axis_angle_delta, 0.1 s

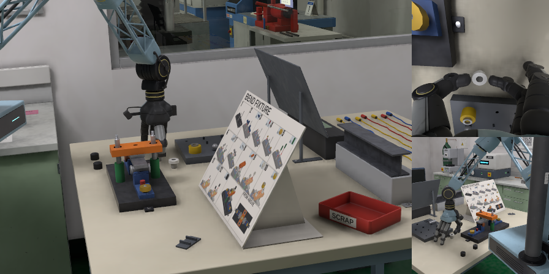R 589 253 24, 0 -1 -100, -36 93 -1, 35, tips 0 -31 158, 30 99 174, 0 27 160, -30 100 174. Base. Camera 1009 -1709 642, -13 95 -27, 99 12 -4

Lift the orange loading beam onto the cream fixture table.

position: 0.0 0.0 0.1; gripper: 4.1; thumb: 0.0 -0.2 0.0; index: 0.0 1.7 -1.0; middle: 0.0 0.4 0.0; ring: 0.0 2.0 -1.3
base: 0.0 0.0 0.0
